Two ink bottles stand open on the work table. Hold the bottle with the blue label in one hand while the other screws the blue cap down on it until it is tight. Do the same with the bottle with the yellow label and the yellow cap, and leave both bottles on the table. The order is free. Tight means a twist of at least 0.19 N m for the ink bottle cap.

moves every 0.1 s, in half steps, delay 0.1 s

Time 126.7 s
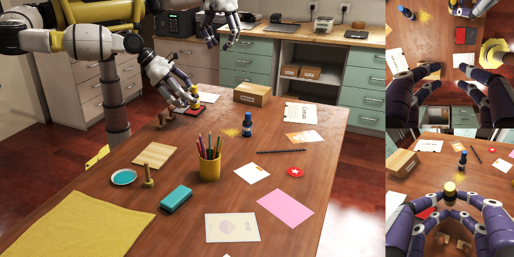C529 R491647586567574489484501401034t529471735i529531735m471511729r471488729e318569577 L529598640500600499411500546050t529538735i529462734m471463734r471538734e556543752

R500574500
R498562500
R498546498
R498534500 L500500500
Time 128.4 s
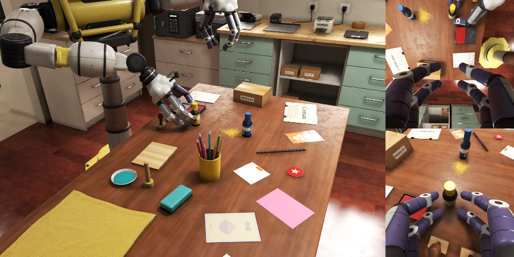C529 R491665586567573489484500401061t529457734i529544734m471537733r471463733e320582578 L529598640500600500411500546050t529538735i529462734m471463734r471538734e556543751

Rm500508502r500492502
Rm500507502r500493502
Rm500506501
hold
hold
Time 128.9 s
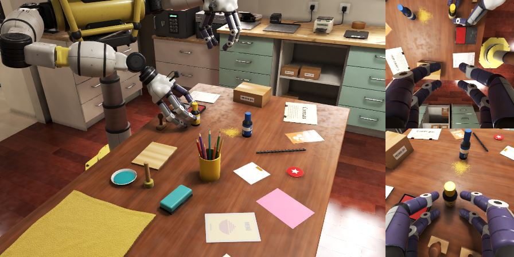C529 R491665586567573489484500401059t529458734i529542735m471544735r471457735e320581578 L529598640500600500411500546050t529538735i529462734m471463734r471538734e556543751

Rm500502501
Rr500497501
Rm500501501r500498501
Rr500498500
R500504500m500500501r500499500
R500494500e500492500
R500480500m500499500e498482498
R502458500r500501500e496472497 Le500502500
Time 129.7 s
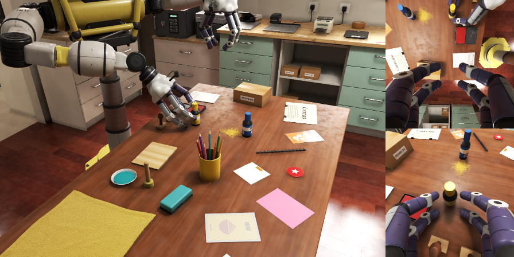C529 R491664586567573489484500401059t529458734i529542735m471544736r471456735e320581578 L529598640500600500411500546050t529538735i529462734m471463734r471538734e556543751

R498446500m500498499r500502500e496466497
R503422496
R498420502
R500416502500500500500
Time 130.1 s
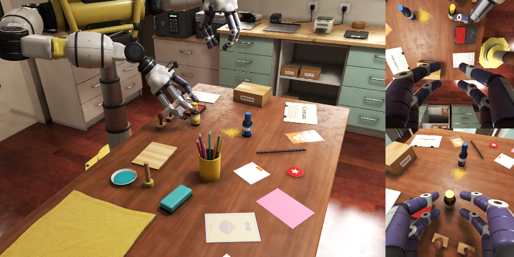C529 R490652586567573489484500401058t529458734i529542735m471543735r471457735e319574577 L529598640500600500411500546050t529538735i529462734m471463734r471538734e556544751

R496416501
R485414504
R477418504
R473430506e472454497
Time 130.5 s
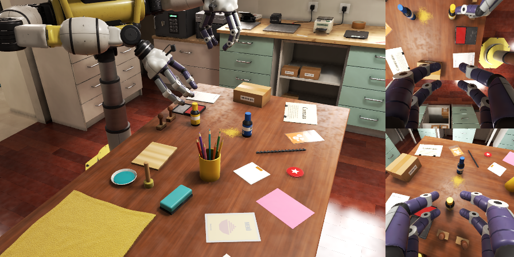C529 R488632586567573488483500401058t529458734i529542735m471542735r471458735e315563577 L529598640500600500411500546050t529538735i529462734m471463734r471538734e556544751

R473442504
R479454505
R483468503
R492482501
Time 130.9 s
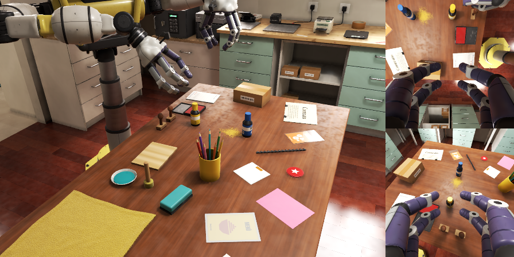C529 R483622587567573488483500401058t529458734i529542735m471542735r471458735e310557576 L529598640500600500411500546050t529538735i529462734m471463734r471538734e556543751

hold
hold
hold
hold
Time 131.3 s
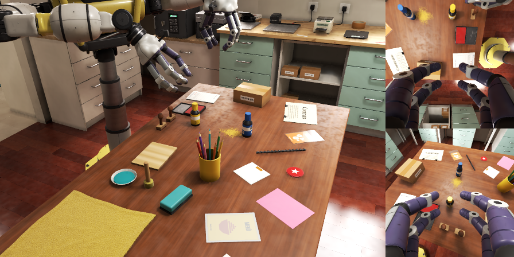C529 R482622587567573489484500401058t529458734i529542735m471542735r471458735e310556576 L529598640500600500411500546050t529538735i529462734m471463734r471538734e556543751

hold
hold
hold
hold
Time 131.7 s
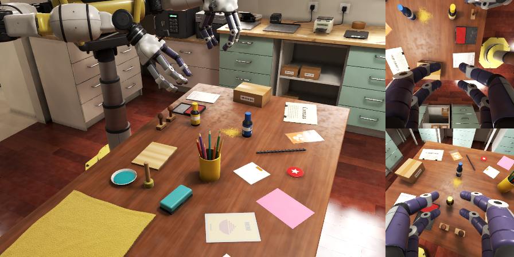C529 R482622587567573489484500401058t529458734i529542735m471542735r471458735e310556576 L529598640500600500411500546050t529538735i529462734m471463734r471538734e556543751

hold
hold
hold
hold
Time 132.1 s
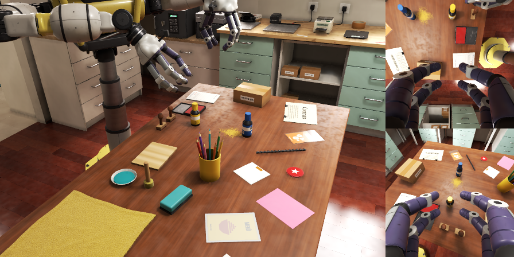C529 R482622587567573489484500401058t529458734i529542735m471542735r471458735e310556576 L529598640500600500411500546050t529538735i529462734m471463734r471538734e556543751

done
